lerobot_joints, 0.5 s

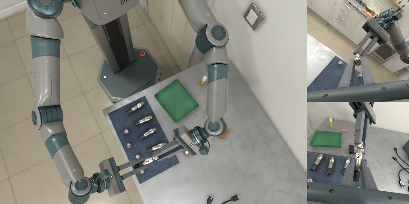R joints 46 38 -21 71 -84 87 -70, 722 -291 1048, 19 80 -56, 98 -18 6, 19. L joints 77 -1 -83 40 139 -59 145, 732 -220 1075, -14 -89 -44, -73 -21 65, 19. Torso joints 815. Camera 722 -232 1906, -22 15 -97, 57 82 0
{"right_j1.pos": 46.4, "right_j2.pos": 38.4, "right_j3.pos": -21.4, "right_j4.pos": 70.8, "right_j5.pos": -83.6, "right_j6.pos": 86.8, "right_j7.pos": -69.9, "right_grip.pos": 15, "left_j1.pos": 76.7, "left_j2.pos": -0.7, "left_j3.pos": -83.1, "left_j4.pos": 39.7, "left_j5.pos": 139.1, "left_j6.pos": -59.4, "left_j7.pos": 145.5, "left_grip.pos": 14, "t1.pos": 815.1}

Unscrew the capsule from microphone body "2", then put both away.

{"right_j1.pos": 46.2, "right_j2.pos": 38.4, "right_j3.pos": -21.4, "right_j4.pos": 71.5, "right_j5.pos": -83.8, "right_j6.pos": 86.5, "right_j7.pos": -69.4, "right_grip.pos": 0, "left_j1.pos": 77.5, "left_j2.pos": 2.3, "left_j3.pos": -83.4, "left_j4.pos": 42.8, "left_j5.pos": 138.7, "left_j6.pos": -59.6, "left_j7.pos": 147.3, "left_grip.pos": 0, "t1.pos": 815.1}
